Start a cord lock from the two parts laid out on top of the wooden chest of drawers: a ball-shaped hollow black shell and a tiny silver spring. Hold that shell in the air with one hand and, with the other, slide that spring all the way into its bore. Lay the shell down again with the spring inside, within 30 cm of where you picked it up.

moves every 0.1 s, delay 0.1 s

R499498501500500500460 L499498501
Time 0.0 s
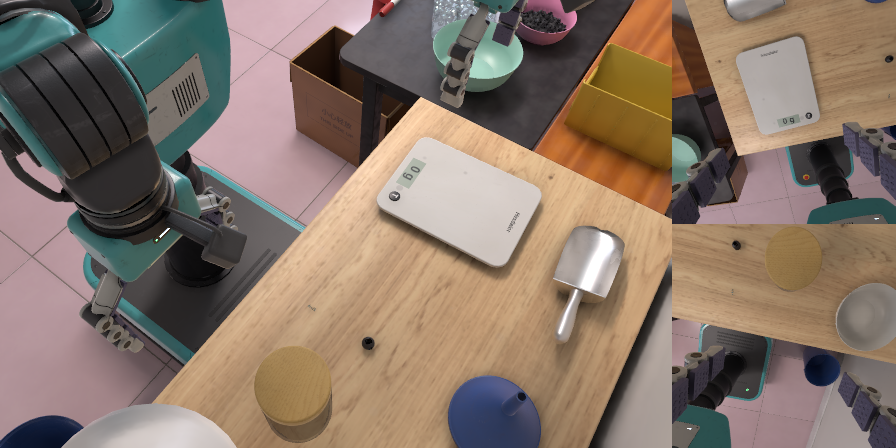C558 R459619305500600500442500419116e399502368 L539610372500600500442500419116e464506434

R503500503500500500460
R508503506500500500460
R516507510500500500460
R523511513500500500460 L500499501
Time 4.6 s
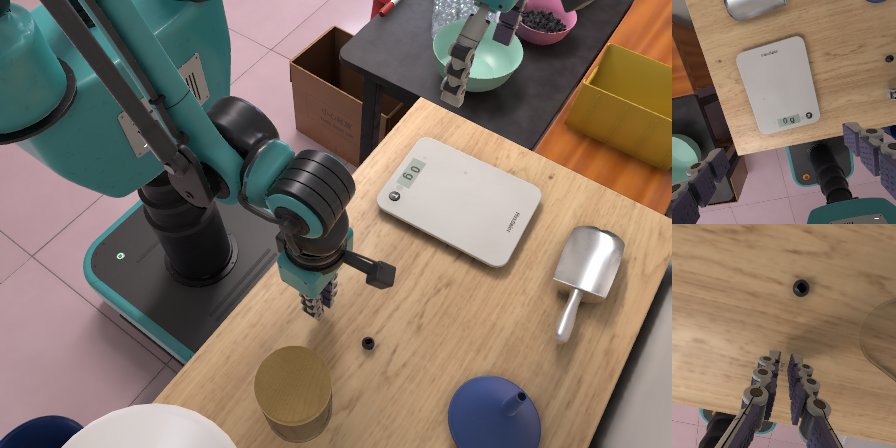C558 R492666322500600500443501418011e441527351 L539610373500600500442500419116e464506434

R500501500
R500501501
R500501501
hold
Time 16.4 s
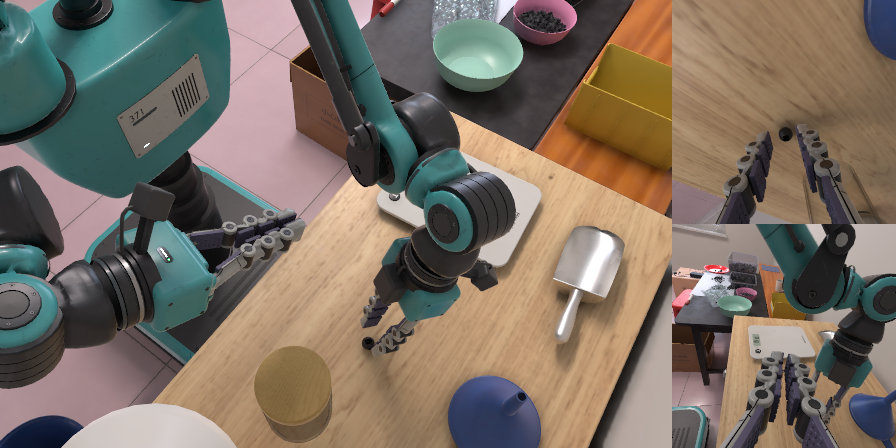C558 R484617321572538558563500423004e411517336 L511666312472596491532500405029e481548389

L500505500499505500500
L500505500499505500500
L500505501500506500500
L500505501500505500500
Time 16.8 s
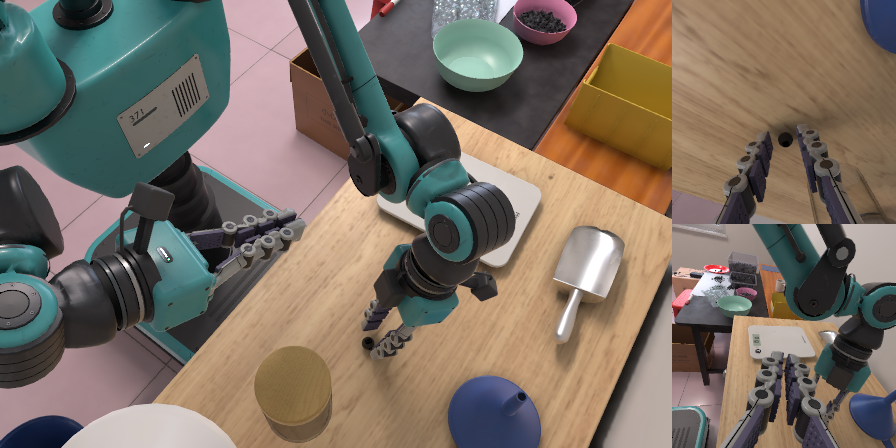C558 R484617321572538558563500423004e411517336 L511668312472596492526500403029e482551388

L500503501
L500502501
L500501501
L500501501
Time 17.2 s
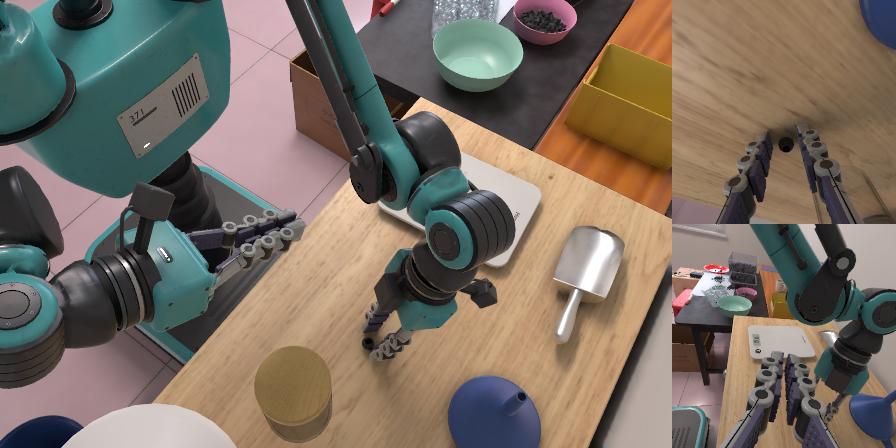C558 R484617321572538558563500423004e411517336 L511670311471596493523500403029e482552388

L500501501
L500498501
hold
hold
hold
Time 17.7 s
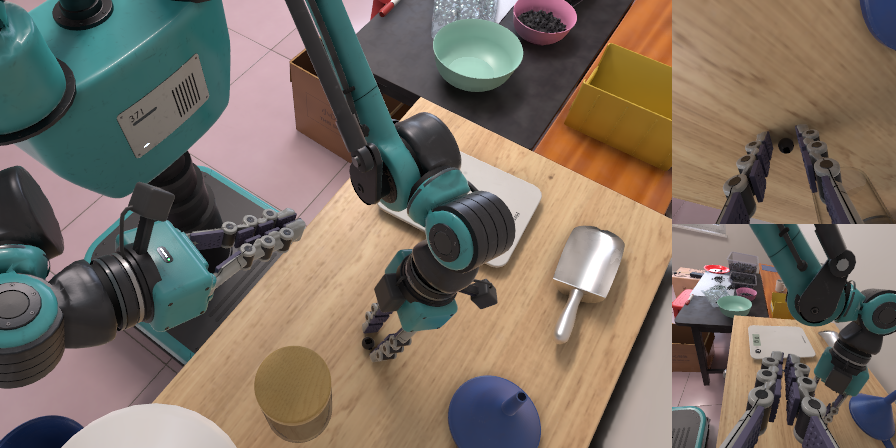C558 R484617321572538558563500423004e411517336 L511670311471596493524500403029e482553387

hold
hold
L500499501
L500500501500500500484
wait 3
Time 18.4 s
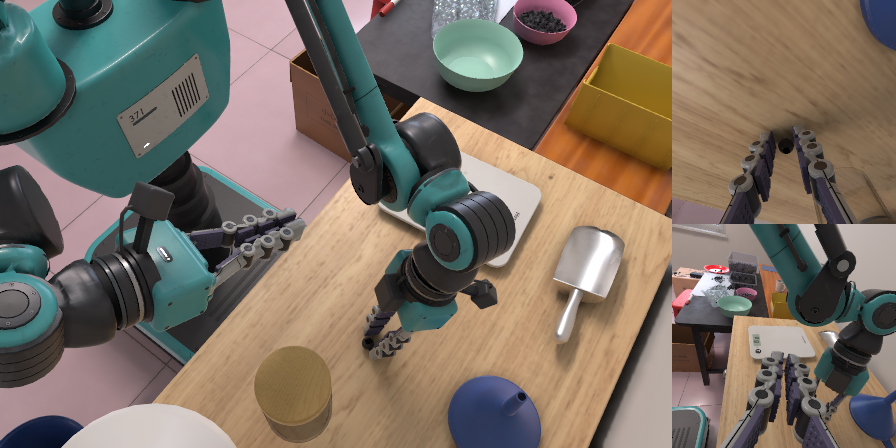C558 R484617321572538558563500423004e411517336 L511670311471596493523500403016e482553387

hold
L500497501
L500493501
L499487501
L499483502
L499482502
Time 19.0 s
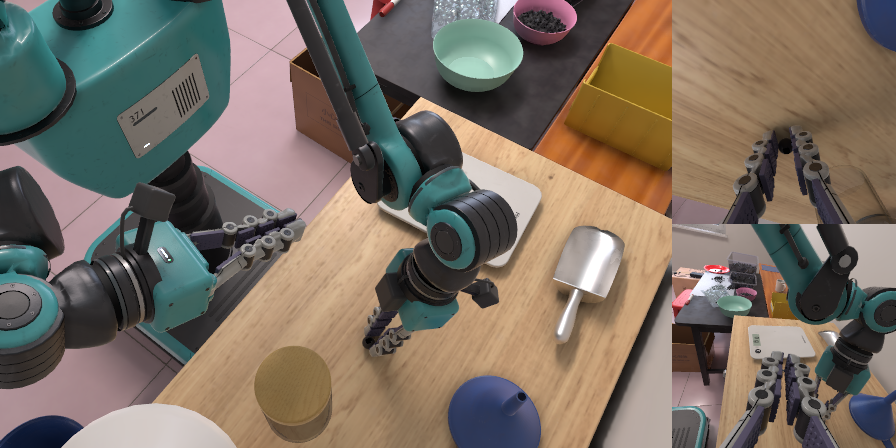C558 R484617321572538558563500423004e411517336 L511668311471596493524500403016e482551388

L500483501
L500488501
hold
hold
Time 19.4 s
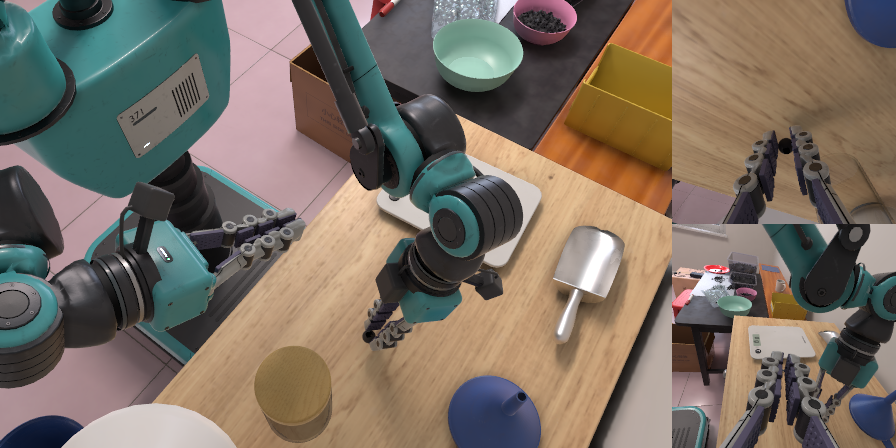C558 R484617321572538558563500423004e411517336 L511663311471596493524500403016e481548389

hold
R502497502 L500492502499498501500
R503496502 L499485503498496503500
R506495503 L498476505496493506500
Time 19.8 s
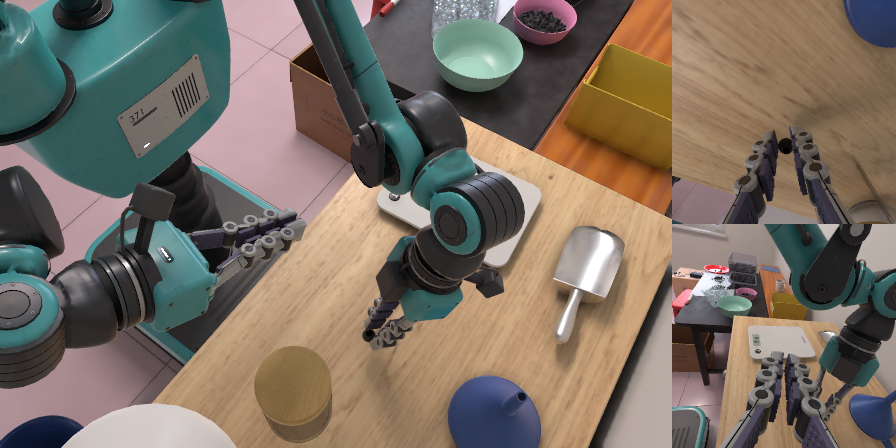C558 R484616321572538559563500423004e411517336 L511661312470595492525500403016e481547390

R507495503 L496469507495491509500
R510494503 L493461511494489512500
R511493503 L489455515493487514500
R513493504 L485452519493486515500
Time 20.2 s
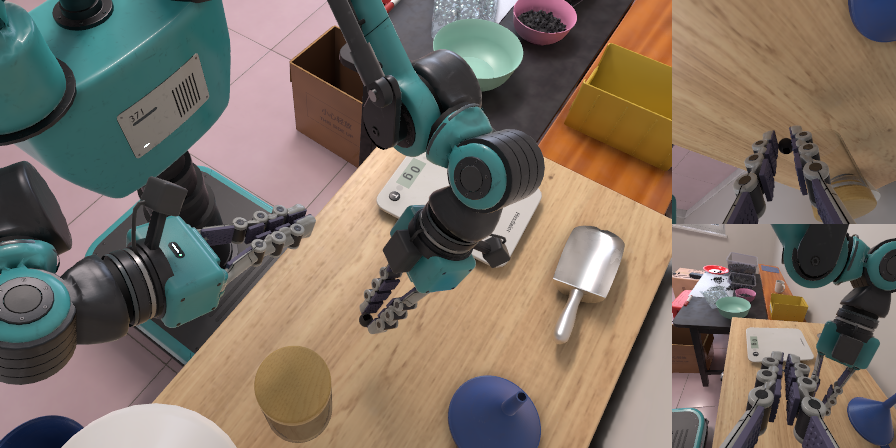C558 R488615322572538559563500423004e412516338 L509649314460590481538497407016e481538397

R514493504 L482452521492485516500
R514495504 L481454521492485515500
R513497504 L480458521493486515500
R510501503 L482464519494488513500
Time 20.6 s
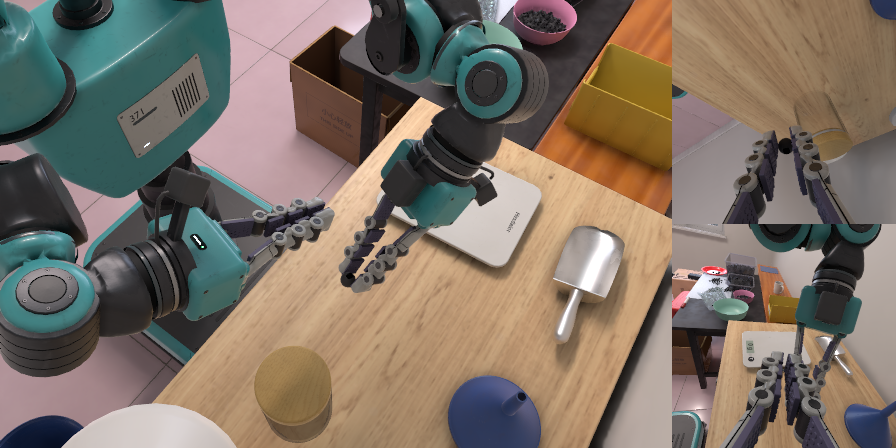C558 R492614323572538559563500423004e413516339 L503633321450579465554497416016e479525408

R506504502 L484470517495490511500
R503505501 L489478513496493508500
R500505501 L492484509497495506500
R499504501 L496491505
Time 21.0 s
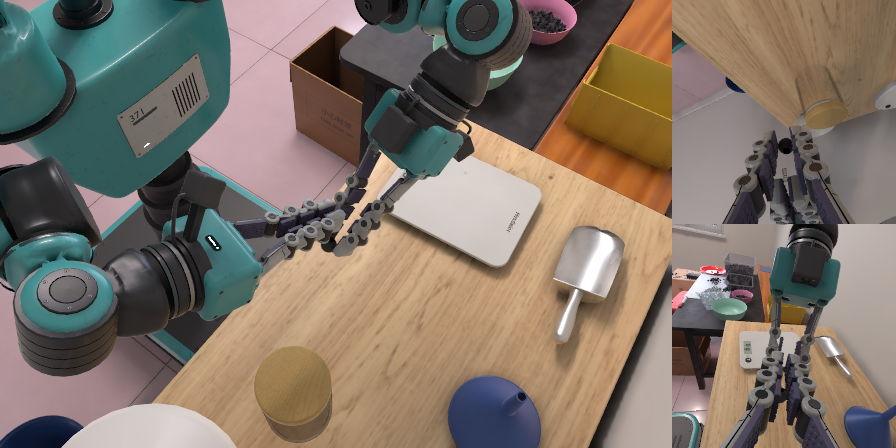C558 R494615323572538559563500423004e415517338 L498625326446572456563499422016e476519414

hold
R500501501
R500499501
hold
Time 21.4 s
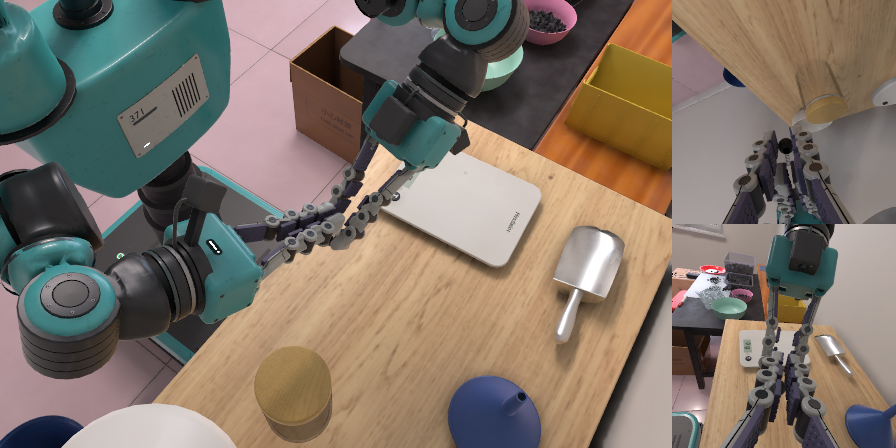C558 R494617323572538558563500423004e415518337 L498624326446571455564500423016e476519415

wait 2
R499500501
R499501501
R498502500
R498502500
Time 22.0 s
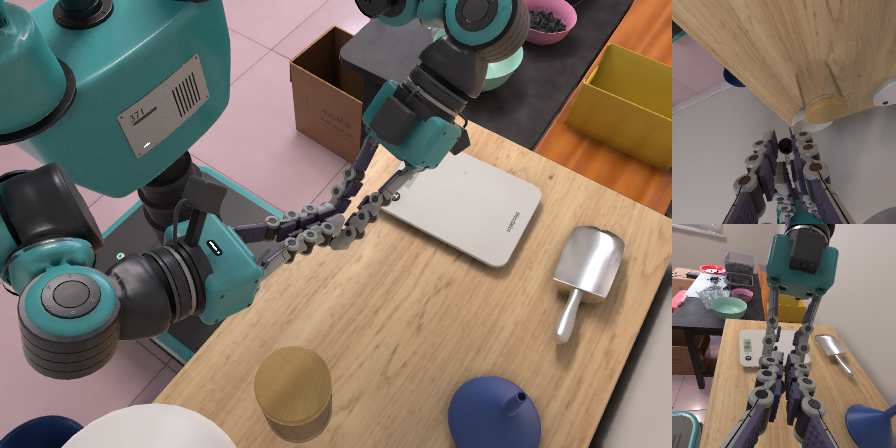C558 R494617323572538558563500423004e415518337 L498624326446571455563500423016e476519415

R498502500
R498502500
R498502500500499500500
hold
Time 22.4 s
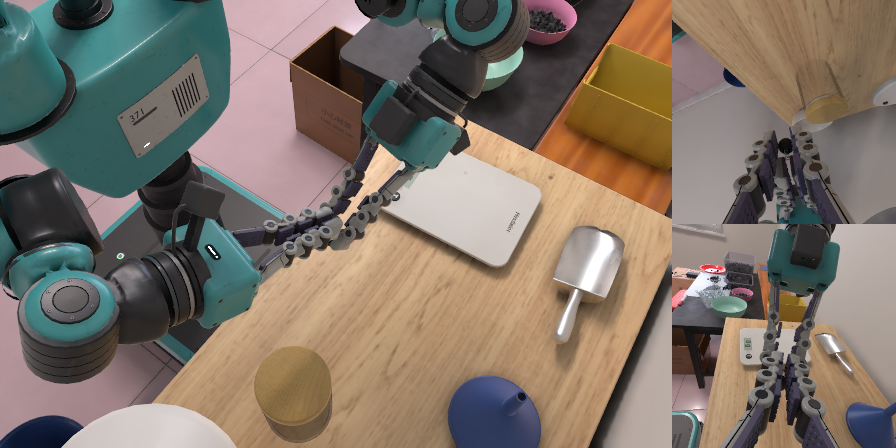C558 R493618323572538558563500423004e416519335 L498624326446571455563500423016e476519415

hold
R499499501500500500500
hold
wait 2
R500498501500500500505
